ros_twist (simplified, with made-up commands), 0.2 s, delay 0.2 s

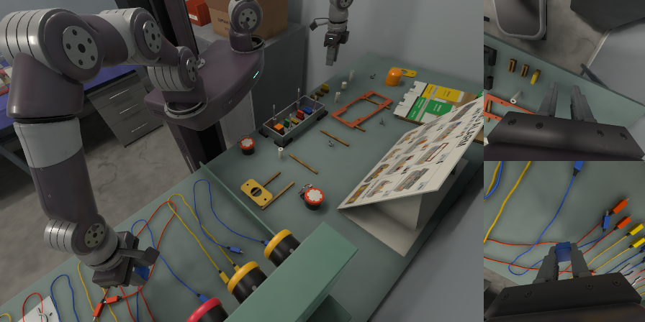R 186 -600 71, 0 -2 -100, 55 -83 1, 26. L 324 400 100, 0 0 -100, 10 100 0, 27. Base. Camera 534 -582 618, -41 51 -75, 86 49 -13

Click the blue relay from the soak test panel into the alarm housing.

right_twist: {linear: {x: 0.044, y: 0.252, z: 0.032}, angular: {x: 0.03, y: 0.01, z: 0.74}}
right_gripper: {position: 0.000}
left_twist: {linear: {x: 0.000, y: 0.000, z: 0.000}, angular: {x: 0.00, y: 0.00, z: 0.00}}
left_gripper: {position: 0.027}
cmd_vel: {linear: {x: 0.000, y: 0.000}, angular: {z: 0.00}}
